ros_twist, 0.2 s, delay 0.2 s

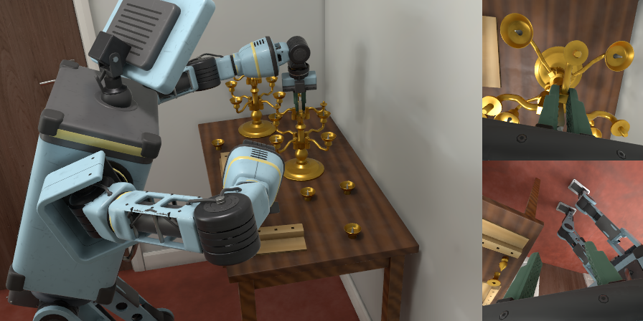R 333 -147 253, -25 20 -95, -72 -70 4, 60. L 635 484 237, 3 10 -99, 98 -18 1, 11. Base. Camera 249 -1234 1055, 9 86 -50, 99 -14 -8

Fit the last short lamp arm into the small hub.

right_twist: {linear: {x: 0.000, y: 0.000, z: 0.000}, angular: {x: 0.00, y: 0.00, z: 0.00}}
right_gripper: {position: 0.060}
left_twist: {linear: {x: 0.000, y: 0.000, z: 0.000}, angular: {x: 0.00, y: 0.00, z: 0.00}}
left_gripper: {position: 0.024}
cmd_vel: {linear: {x: 0.000, y: 0.000}, angular: {z: 0.00}}
